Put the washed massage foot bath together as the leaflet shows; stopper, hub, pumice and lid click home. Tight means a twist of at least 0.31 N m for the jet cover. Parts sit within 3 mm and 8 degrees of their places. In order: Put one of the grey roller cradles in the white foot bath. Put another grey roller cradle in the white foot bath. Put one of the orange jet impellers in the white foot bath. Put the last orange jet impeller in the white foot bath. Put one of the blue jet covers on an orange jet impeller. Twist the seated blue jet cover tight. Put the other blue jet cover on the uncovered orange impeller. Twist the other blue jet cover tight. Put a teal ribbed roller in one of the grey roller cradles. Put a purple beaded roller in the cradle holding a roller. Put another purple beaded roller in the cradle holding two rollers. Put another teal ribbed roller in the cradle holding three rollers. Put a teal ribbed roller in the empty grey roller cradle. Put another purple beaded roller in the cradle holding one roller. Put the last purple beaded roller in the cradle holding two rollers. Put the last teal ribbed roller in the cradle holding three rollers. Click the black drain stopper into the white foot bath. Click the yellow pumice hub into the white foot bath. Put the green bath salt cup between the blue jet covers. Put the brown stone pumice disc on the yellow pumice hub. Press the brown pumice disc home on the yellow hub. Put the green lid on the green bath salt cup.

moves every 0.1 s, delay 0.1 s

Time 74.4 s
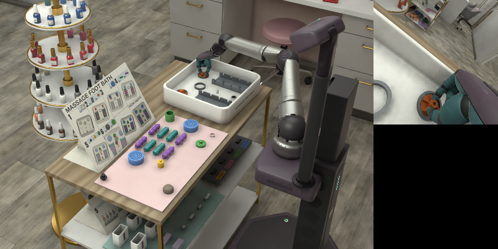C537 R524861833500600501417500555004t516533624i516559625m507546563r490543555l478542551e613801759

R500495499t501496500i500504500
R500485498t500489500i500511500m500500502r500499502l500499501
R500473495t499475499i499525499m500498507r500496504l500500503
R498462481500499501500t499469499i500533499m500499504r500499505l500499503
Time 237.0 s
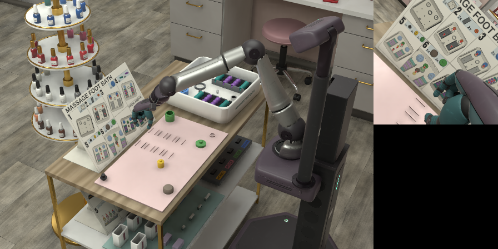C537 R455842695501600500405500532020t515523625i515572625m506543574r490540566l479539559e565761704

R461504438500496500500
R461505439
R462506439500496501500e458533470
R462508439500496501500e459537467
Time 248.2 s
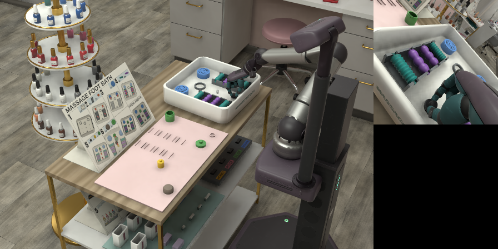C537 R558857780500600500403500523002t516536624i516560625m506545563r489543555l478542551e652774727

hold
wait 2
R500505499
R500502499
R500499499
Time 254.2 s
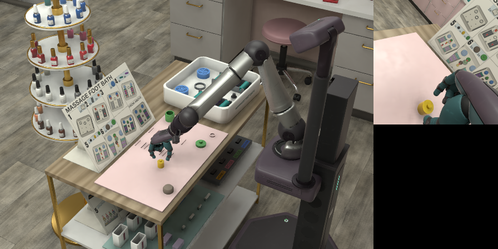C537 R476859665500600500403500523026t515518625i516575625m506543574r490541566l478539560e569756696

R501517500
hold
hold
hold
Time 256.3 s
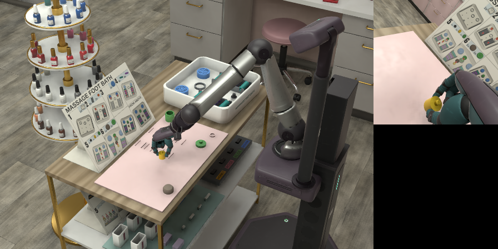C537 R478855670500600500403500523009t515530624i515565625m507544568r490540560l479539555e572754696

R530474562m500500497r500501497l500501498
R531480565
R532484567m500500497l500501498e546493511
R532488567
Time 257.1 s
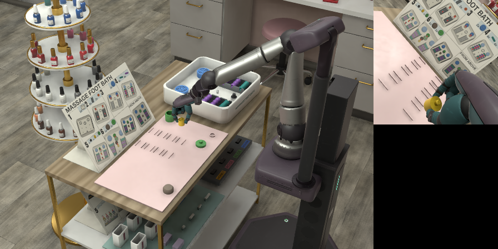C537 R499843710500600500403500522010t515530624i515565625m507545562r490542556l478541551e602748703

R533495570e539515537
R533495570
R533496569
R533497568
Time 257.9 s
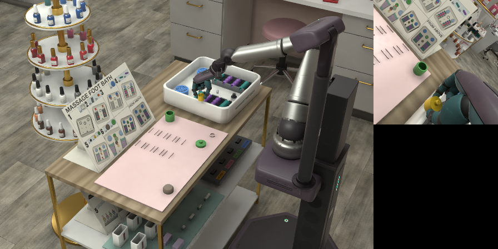C537 R520841754500600500403500522010t515530624i515565625m507545562r490542556l478541551e626760724

R533502568
R533505567
R532511566
R530519563
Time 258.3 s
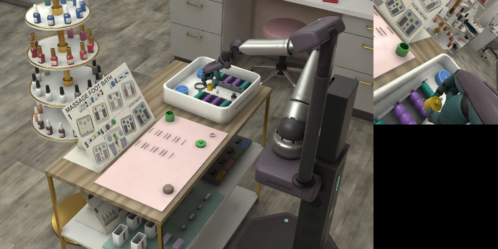C537 R531842775500600500403500522010t515530624i515565625m507545562r490542556l478541551e635770733

R525525553
R518530536e507528521
R511526520
R505517508
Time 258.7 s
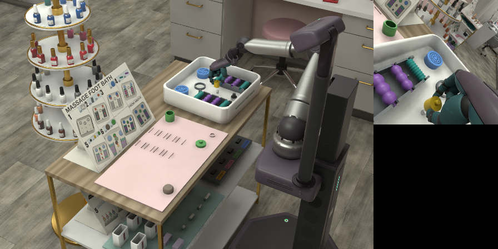C537 R539850791500600499403500522010t515530624i515565625m507545562r490542556l478541551e639780741

hold
hold
hold
hold
hold
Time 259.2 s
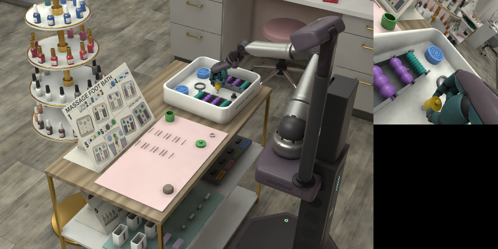C537 R540853793500600500403500522010t515530624i515565625m507545562r490542556l478541551e640783743

hold
hold
R500499498
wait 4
R501500498
R501502498
R501504498
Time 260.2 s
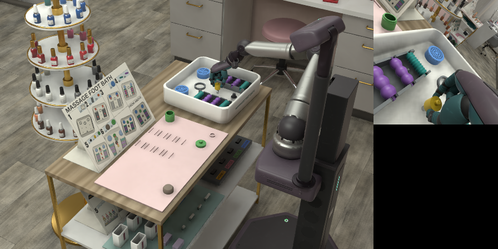C537 R540853792500600500403500522010t515530624i515565625m507545562r490542556l478541551e640783742

R501505498
R501506498
R501507498
R501507499
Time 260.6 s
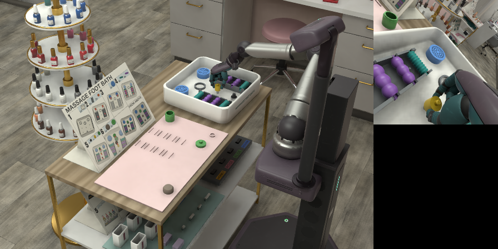C537 R540855792500600500403500523010t515530624i515565625m507545562r490542556l478541551e640783743

R500507499
R500507499
R500507499
R500507499
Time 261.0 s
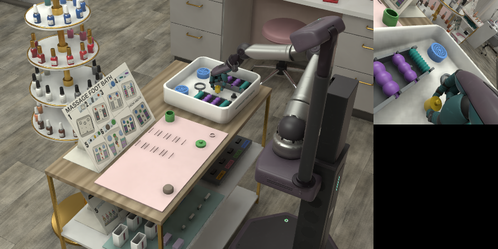C537 R540858792500600500403500523010t515530624i515565625m507545562r490542556l478541551e640784743

R500507499
hold
hold
hold
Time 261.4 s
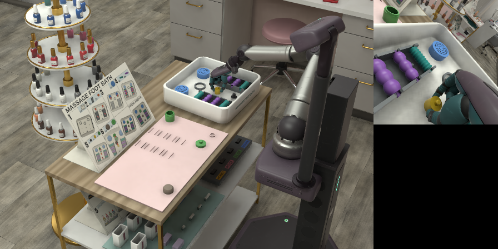C537 R540860792500600500403500523009t514530624i515565625m507545562r490542556l478541551e640784744

R501502498
R501504498
R501506499
R501507499
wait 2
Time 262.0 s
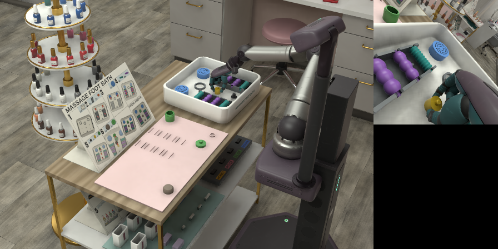C537 R540860792499600500403499523009t514531624i515565625m507545562r490542556l478541551e640785744

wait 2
R501503498
R501500498
R501497498
R500496498
hold
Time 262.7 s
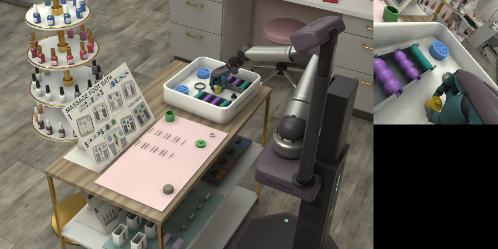C537 R540860792500600500403500523009t514531624i515565625m507545562r490542556l478541551e640784744

R500496498
hold
Rt505524491r500501500
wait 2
Rt502512497i502488497
R500495498t499500500i500499500r500499500
Rt500498500i500502500
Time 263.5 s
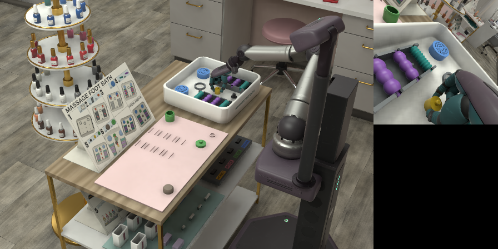C537 R540860792500600500403500523010t514530624i515566625m507545562r490543556l478542551e640784744

R500493499t500496500i500503500
R500485499t500488500i500509500m500499503r500499502l500499501
R499476498t501481500i501518500m500499507r500498503l500499504
R489466489t501485500i501512500m500498507r500499506l500499503
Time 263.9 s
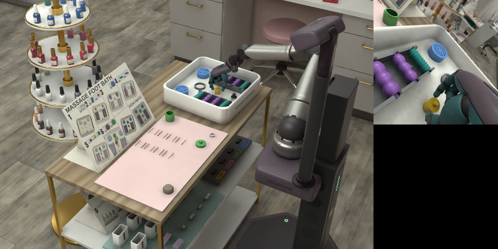C537 R540857792500600500403500523023t514521625i515574626m507544564r490541557l478541552e640783743

R478461479t500493500i500505500m500500506l501499505e487481490
R465466468t500499500m500500505r500500503l501499504
R456474461r500500502l501499504
R451483456r500500502l500500502
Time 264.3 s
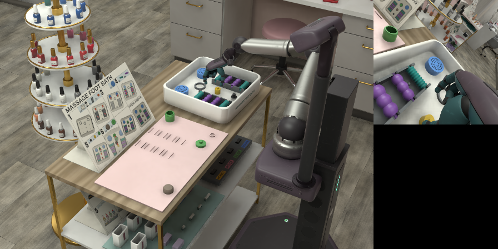C537 R532846786500600500403500523038t515510625i515583626m507543573r490540563l479539558e636778740

R449489454r500500502
R449494453m500501501r500500502
R449497453e459485493
R449500453
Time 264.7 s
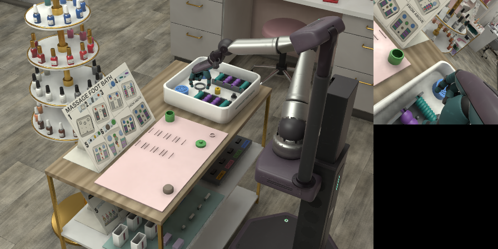C537 R515843772500600500403500523038t515511625i515583626m507543574r490540565l478539559e624770737

R449502453
R449505454
R450509455
R453516457
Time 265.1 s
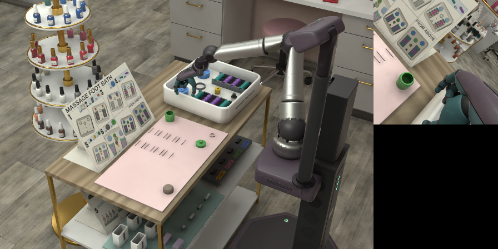C537 R498844758500600500403500523038t515511625i515583626m507544574r490540566l478539559e610766735

R457524461
R468528471
R480528481e472507501
R491520491e485506503
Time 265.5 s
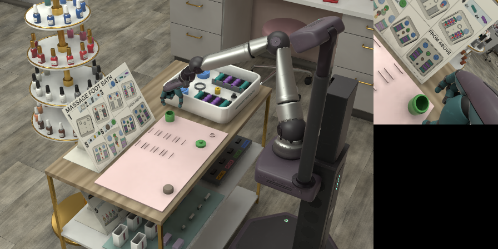C537 R485851747500600500403500522038t515511625i515583626m507544574r490540566l478539559e595766733

Re493504503
R500503498
hold
hold
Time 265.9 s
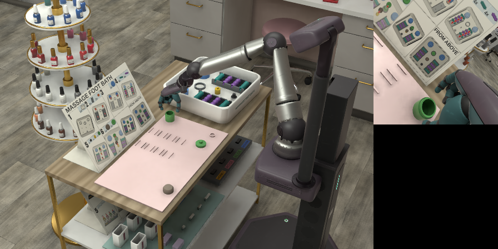C537 R483855745500600500403500523038t515511625i515583626m507544574r490540566l478539559e591767734

hold
hold
hold
R501500501
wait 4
R501508499
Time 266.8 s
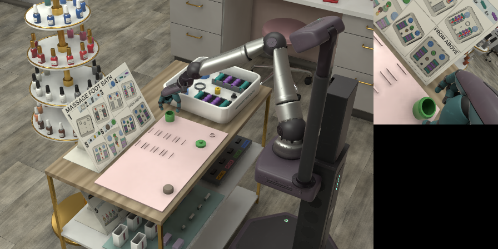C537 R483855746500600500403500523038t515511625i515583626m507544574r490540566l478539559e591767734

R501516499
R501522499
R501521500
R501515500
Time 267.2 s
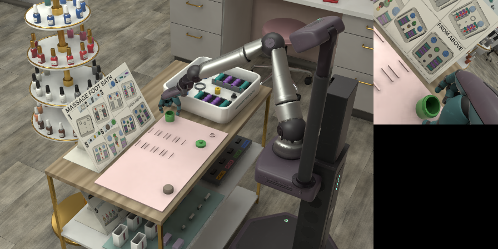C537 R483860746500600500403500523038t515511625i515583626m507544574r490540566l478539559e590768734

hold
hold
hold
hold
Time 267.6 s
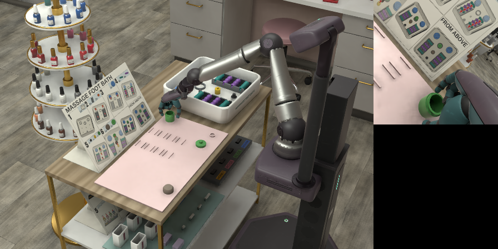C537 R483863746500600500403500523038t515511625i515583626m507544574r490540566l478539559e588769735

Rt500504500i500495500
hold
Rt500504500i500495500
Rt500504500i500495500
Ri500494500
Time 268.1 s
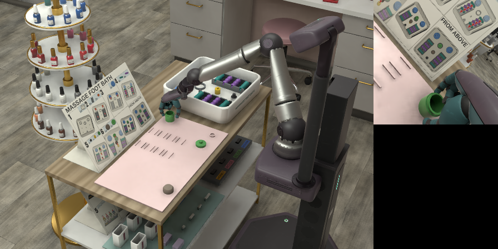C537 R483863746500600500403500523031t515515625i515577626m507544574r490540566l478539559e588769735

Rt500504500i500494500
Rt500504500i500494500
Rt500501500i500497500
Rt500506499i501493498m500500499r500500499
Rt501512498i502487497m500500497r500500497l501500497
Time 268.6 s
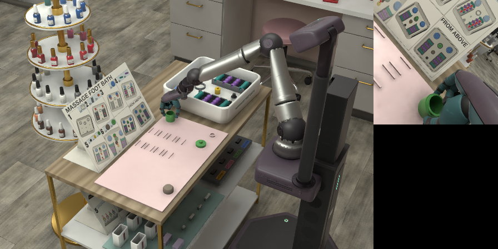C537 R483863746500600500403500523026t515517625i515573626m507544574r490540566l478539559e588769735

R501497499t501516497i502486496
R501486500t501515497m500500497r500500497
R502472501t501516497i501485497m500500497r500500497l501501498
R505457508m500500497l501501498
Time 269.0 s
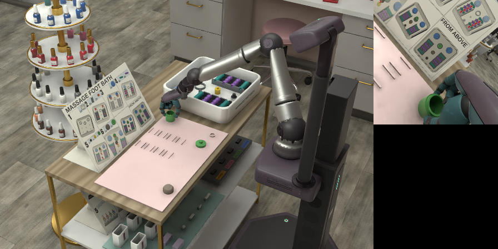C537 R483862746500600500403500522024t515518624i515571625m507544571r490540563l479539556e588768734

R510447517i502485497m500500497r500500497l500500498
R518449530m500500497l500500498
R524456542m500500497r500501497l500500498e534506513
R530469552
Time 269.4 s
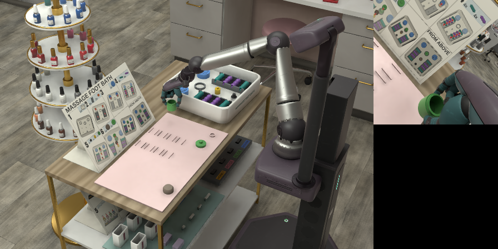C537 R486848750500600500403500523024t515519624i515571625m507544567r490540559l479540554e596766734

R532479558m500500497l500501498
R534489560
R535494561m500501498r500501499
R536499562
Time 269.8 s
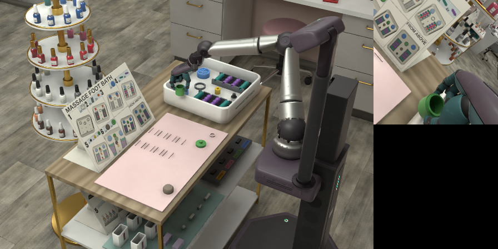C537 R496840767500600500403500523024t515519624i515571625m507544564r490541557l478541551e606770739

R535502562e522526523
R535506562r499501499l500501500
R535511561
R533519557
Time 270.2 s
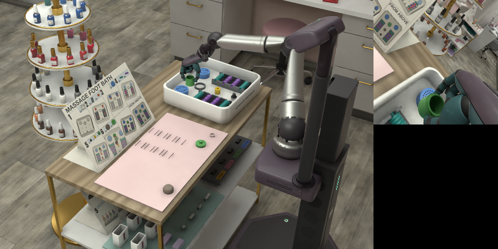C537 R507840787500600500403500522025t515519624i515571625m507545563r490542556l478541551e614777746

R529527550
R521531536
R513531522
R507522510
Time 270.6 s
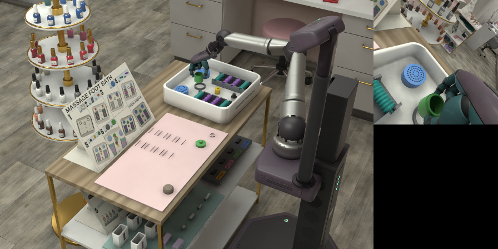C537 R517848804500600500403500522025t515519624i515571625m507545563r490542556l478542551e618786752

R503512503
hold
hold
hold
